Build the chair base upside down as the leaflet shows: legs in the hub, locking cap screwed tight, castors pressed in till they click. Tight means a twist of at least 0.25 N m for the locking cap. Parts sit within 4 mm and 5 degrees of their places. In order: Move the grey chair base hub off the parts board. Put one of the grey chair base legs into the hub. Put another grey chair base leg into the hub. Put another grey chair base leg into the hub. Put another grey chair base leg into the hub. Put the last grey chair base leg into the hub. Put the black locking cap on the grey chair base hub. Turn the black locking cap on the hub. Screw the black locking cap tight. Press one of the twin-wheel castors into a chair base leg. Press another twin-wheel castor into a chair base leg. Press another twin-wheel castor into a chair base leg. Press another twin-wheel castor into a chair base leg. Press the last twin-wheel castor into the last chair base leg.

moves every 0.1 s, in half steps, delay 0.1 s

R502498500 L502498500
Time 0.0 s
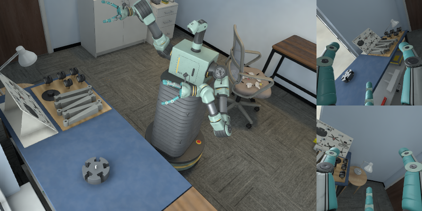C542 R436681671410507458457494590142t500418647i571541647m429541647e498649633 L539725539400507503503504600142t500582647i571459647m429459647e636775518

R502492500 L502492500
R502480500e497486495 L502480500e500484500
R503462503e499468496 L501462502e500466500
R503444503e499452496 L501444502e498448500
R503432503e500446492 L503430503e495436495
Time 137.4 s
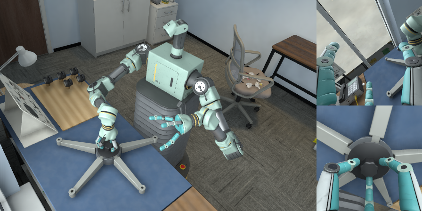C542 R468773467500600500430500571052t500467646i529517647m470517647e445732531 L528701436408508460461504592142t500582647i571459647m429459647e629747457

R500498502500502500500t500507501i493496500m507496500
R499498504500506500500t500511501i489493500m511494500
R499498504500512500500t500511500
R499500504500522500500t500504498i495497498m505497498
R499504504500532500500t500509495i487493493m512493494
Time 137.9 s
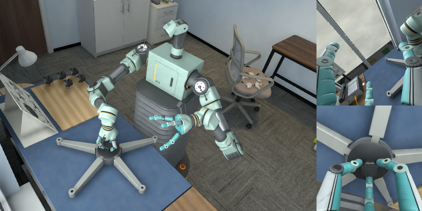C542 R468773467500600500431500573038t500473648i524514648m477514648e445731531 L528701436408508460461504592142t500582647i571459647m429459647e629747458

R499510504500542500500t500516492i479489488m519488489
R500512502500558500500i478489488m520488489
R499512504500582500500i479490489m519488490
R499512504500602500500i479490490
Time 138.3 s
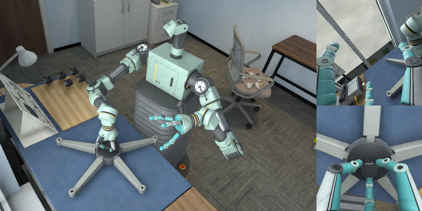C542 R468773467500600500447500585036t500474646i523512646m478513646e444730531 L528701436408508460461504592142t500582647i571459647m429459647e629747457

R499512504500614500500
R499510504500620500500
R501510504502624500500
R501512504502624500500
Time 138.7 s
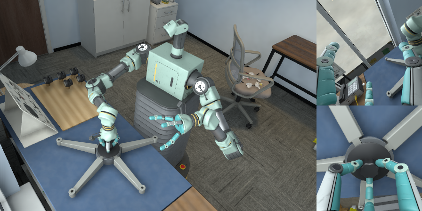C542 R468774467500600500500500600035t500475646i523512646m478513646e442726531 L528701436408507460461504592142t500582647i571459647m429459647e629747458

R501512504502624500500
R501512504500624500500
R501510504500624500500i478491490m518487491
R501510504500624500500
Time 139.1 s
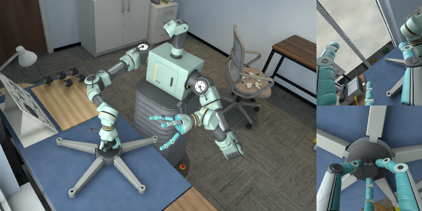C542 R468774467500600500561500579035t500475646i523512646m478514645e440721531 L528701436408507460461504592142t500582647i571459647m429459647e629747458

R501512504502624499500
R501512504502624499500
R501512502502624499500
R501512502502624500500
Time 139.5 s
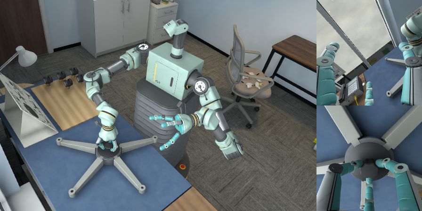C542 R468774467500600500597500526035t500474646i523512646m478513645e439716531 L528701436408507460461504592142t500582647i571459647m429459647e629747458

R501510502500626500500
R501512502500626500500
R500510502500624500500
R500512502502624500500
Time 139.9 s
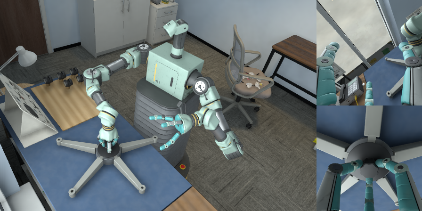C542 R468774467500600500592500461036t500474646i523512645m478513645e439710531 L528701436408507460461504592142t500582647i571459647m429459647e629747458

R500512502502624500500i478492491m517487491
R499512504500624500500
R499510504500624500500
R499510504500624500500
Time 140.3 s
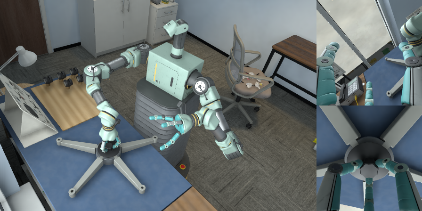C542 R468774467499600500549500413036t500474646i523512645m478512645e439705530 L528701436408507460461504592142t500582647i571459647m429459647e629747458

R499512504500624498500
R499512504500624498500
R499512504500624500500
R499512504502624500500
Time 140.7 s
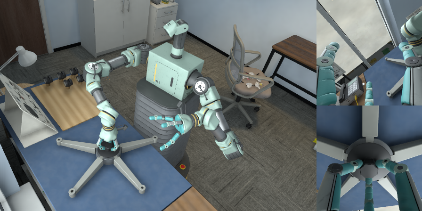C542 R469774467500600500486500401036t500474646i522513645m477512645e439700529 L528701436409507460461504592142t500582647i571459647m429459647e629747457

R499512504502624500500
R499512504500624500500
R499512506500626500500
R499512506500626500500i481491491m520488491
